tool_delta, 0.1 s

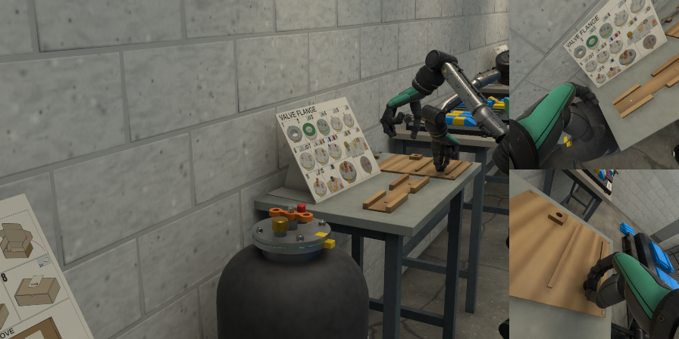R 631 540 2022, 0 100 0, 68 0 73, 21, tips 15 28 124, 24 63 126, 7 65 125, -10 40 60, -21 40 55. L 395 336 1608, 1 100 0, 80 -1 -60, 44, tips 15 -17 125, 24 -76 125, 6 -77 125, -10 -40 66, -22 -39 60. Base. Camera 567, -1 26 97, 100 3 0

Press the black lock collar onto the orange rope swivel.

R500501478500500500485t502514497i499493498m499494498r500500499l500501499 L500500500500500500499t500500500r500500500l500500499 B500500500
